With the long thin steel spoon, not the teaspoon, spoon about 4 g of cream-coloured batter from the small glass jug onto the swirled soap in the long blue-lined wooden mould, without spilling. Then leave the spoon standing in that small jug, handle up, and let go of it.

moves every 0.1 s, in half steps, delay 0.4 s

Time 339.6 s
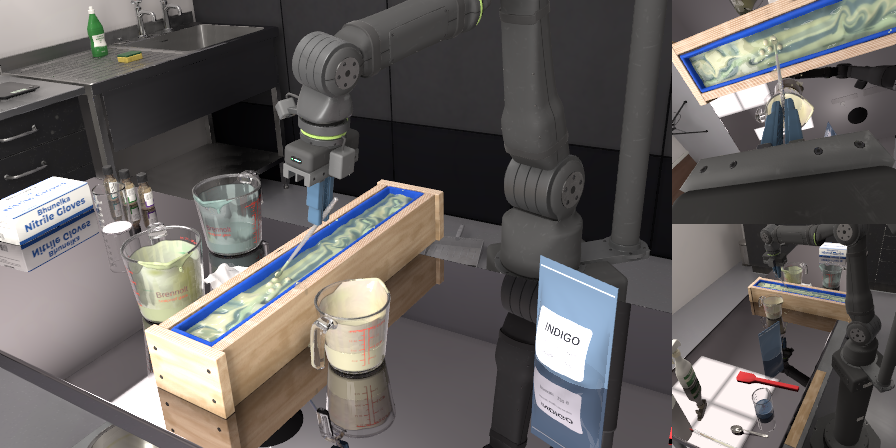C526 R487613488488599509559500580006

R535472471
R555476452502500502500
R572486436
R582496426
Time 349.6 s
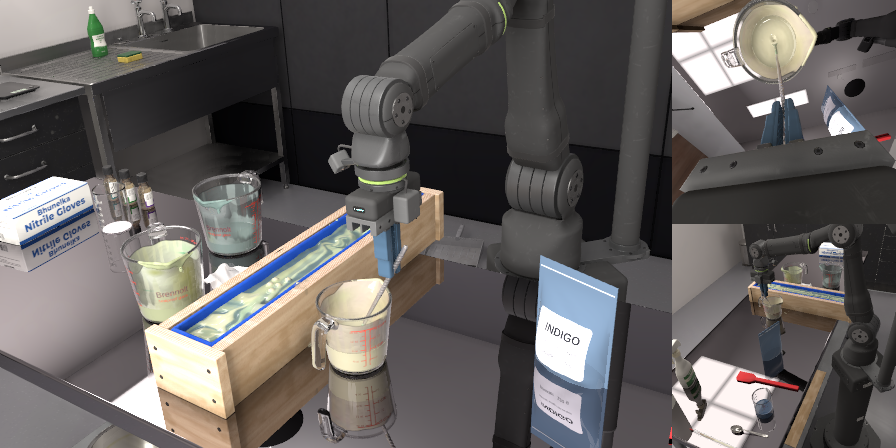C526 R512625466503600498559499581006

R543514463562498582500
R549502459565500590500
R537516471565500592500
R514534490560500586500
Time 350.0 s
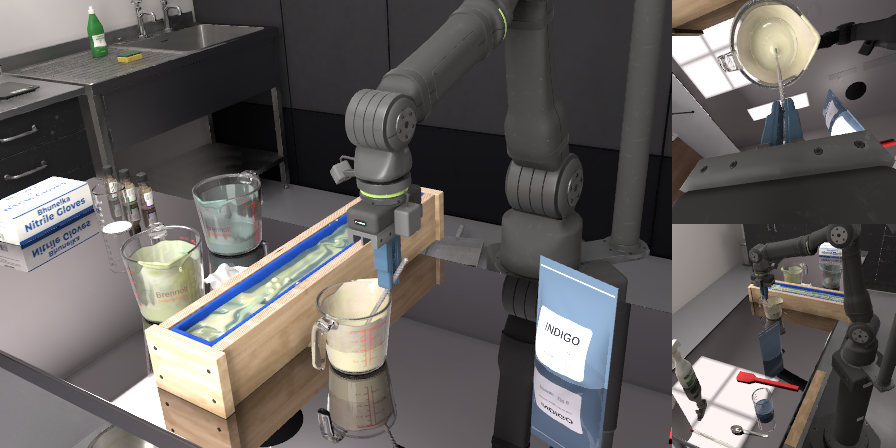C526 R512630465495600505559499580006

R508514496539498553500
R508482496
R506478498500500502500
hold
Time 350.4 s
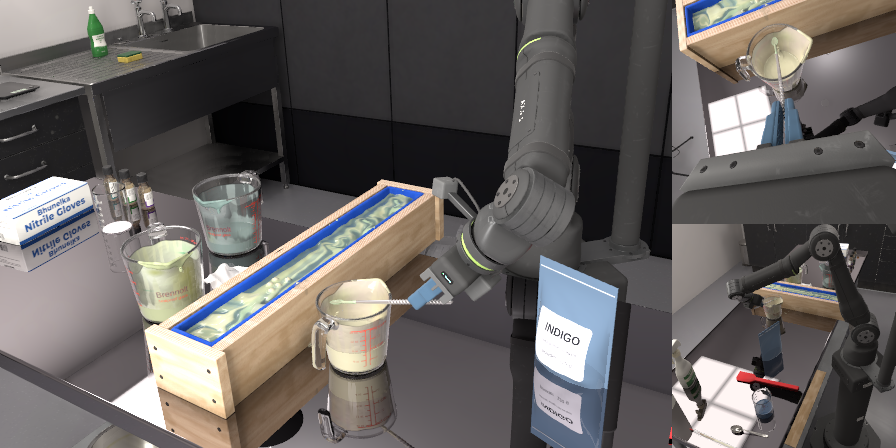C526 R521633459441567545560499580006

hold
hold
hold
hold
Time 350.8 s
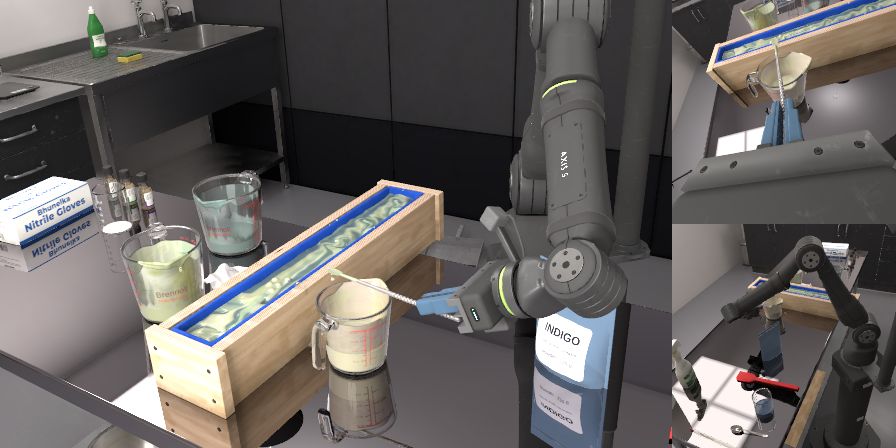C526 R522632458427543554559500580006

hold
hold
hold
hold
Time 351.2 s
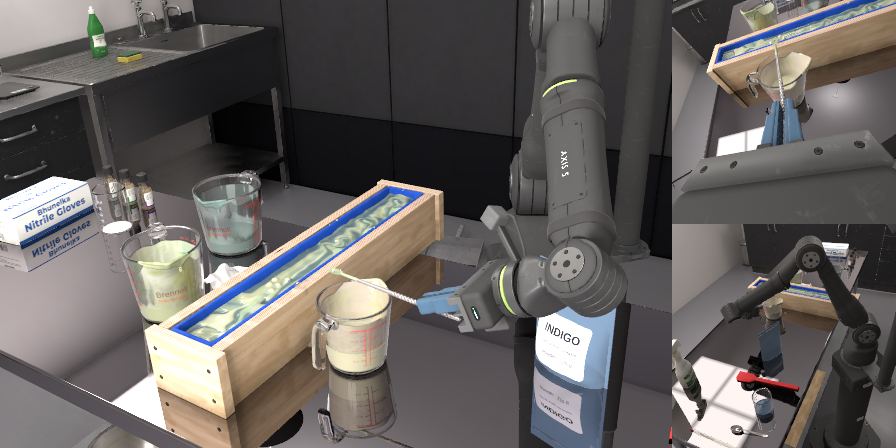C526 R522632458427543554559500580006

hold
hold
hold
hold
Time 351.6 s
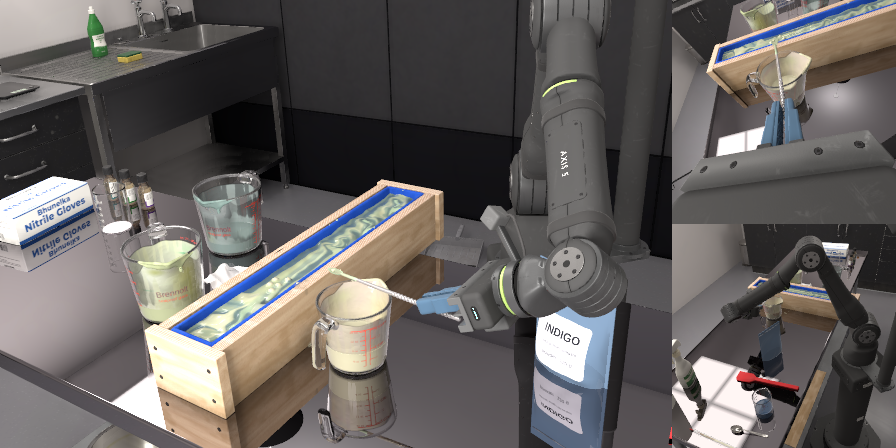C526 R522632458427543554559500580006

hold
hold
hold
hold
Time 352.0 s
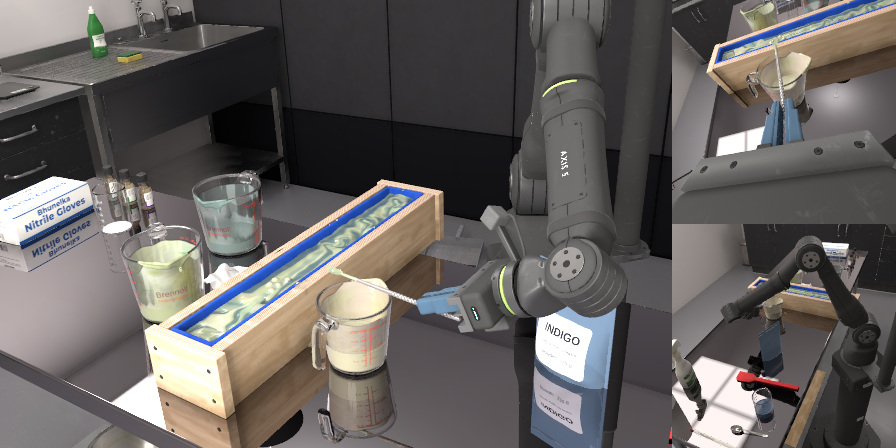C526 R522632458427543554559500580006

hold
hold
R500492500494500492500
R502480498487500482500
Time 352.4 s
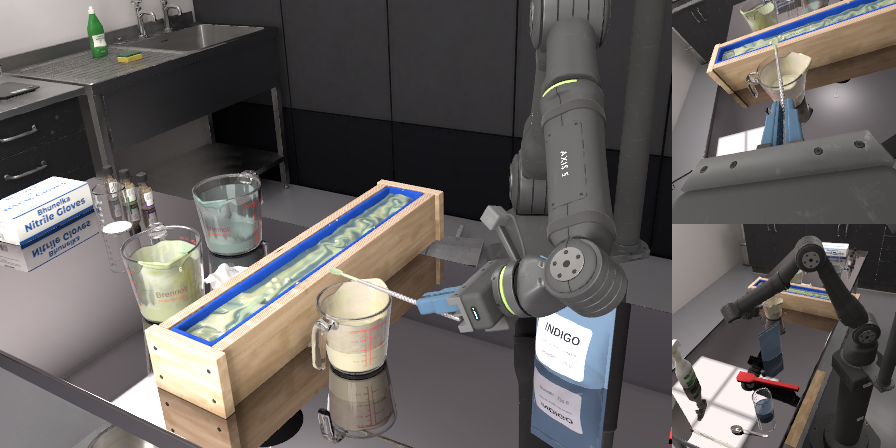C526 R522632458427543554559500580006

R500466500477500469500
R498460500469500459500
R492452506463502453500
R488454510463500451500
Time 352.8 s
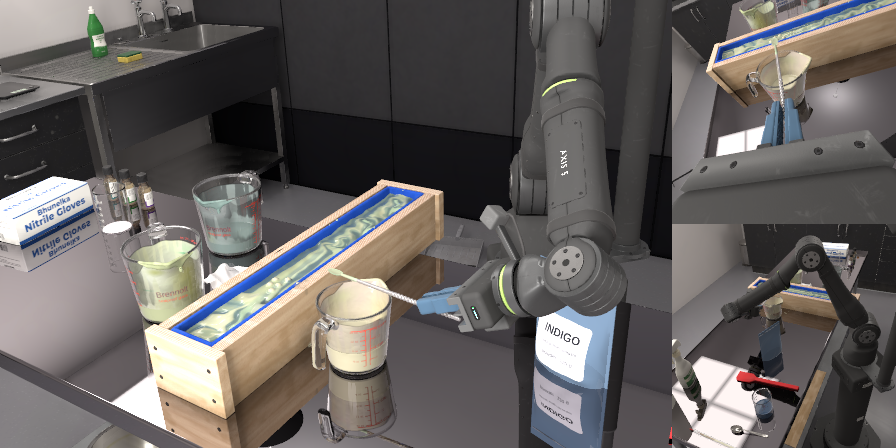C526 R522632458428545553559500580006

R480458515461500449500
R473470519459500449500
R469490521461500449500
R467508523463500451500
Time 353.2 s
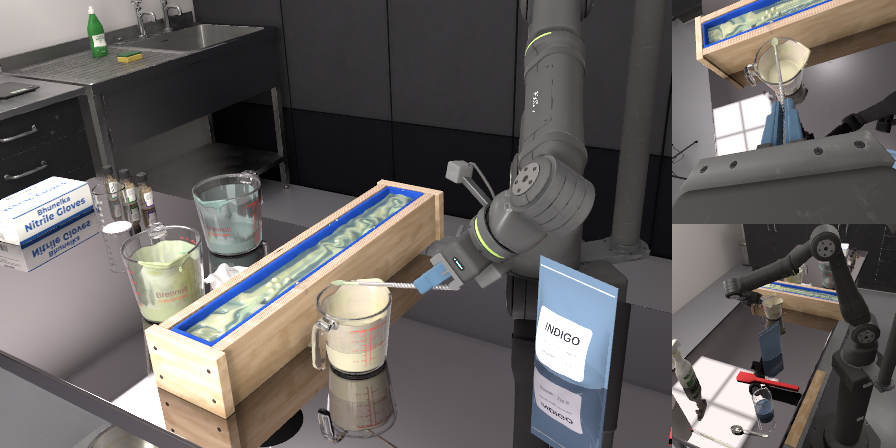C526 R522624458445573541560500580006

R471528521469500459500
R477544517477500469500
R488546510487500480500
R494538504494500490500
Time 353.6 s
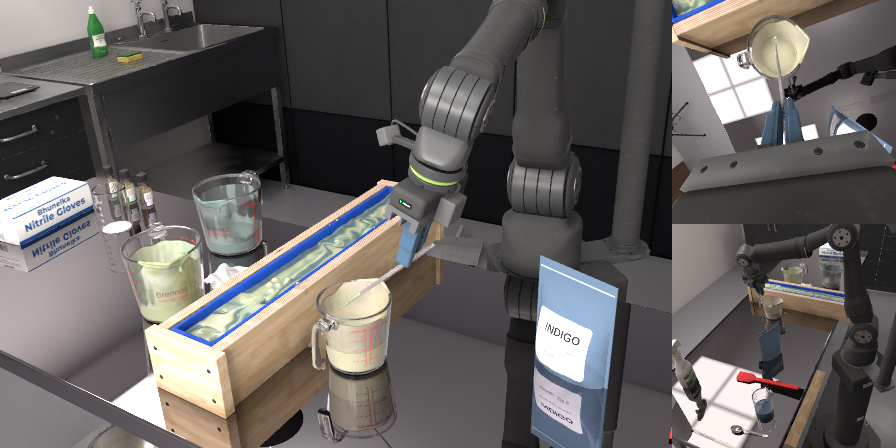C526 R516618462479596515560500580006

R500520502
R502510500504500506500
R512518490525500533500
R525526477546500561500
